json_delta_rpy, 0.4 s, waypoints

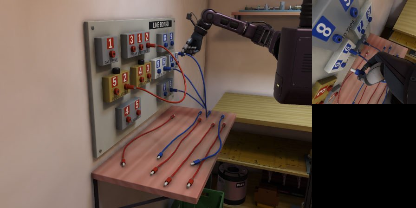R 478 -406 365, 54 60 -59, 3 -71 -71, 2, tips 13 29 104, 13 50 105, 6 37 53, -9 36 47, -18 35 43. Base. Camera 298 962 547, 21 -93 -30, -98 -22 0

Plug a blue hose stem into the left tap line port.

{"arm": {"position": {"x": 5.1, "y": -29.4, "z": 17.8}, "rotation": {"roll": 0.0, "pitch": 3.4, "yaw": -5.5}, "grip": 0.00, "thumb": {"thumb_x": 2.7, "thumb_y": 23.4, "thumb_z": -10.8}, "index": {"index_x": 3.8, "index_y": -22.1, "index_z": -10.5}, "middle": {"middle_x": 0.0, "middle_y": 0.1, "middle_z": 0.0}, "ring": {"ring_x": -0.3, "ring_y": -0.6, "ring_z": -0.2}, "little": {"little_x": 0.4, "little_y": 0.0, "little_z": -0.1}}, "base": {"forward": 0.1, "left": 0.0, "turn_left": 0.0}}
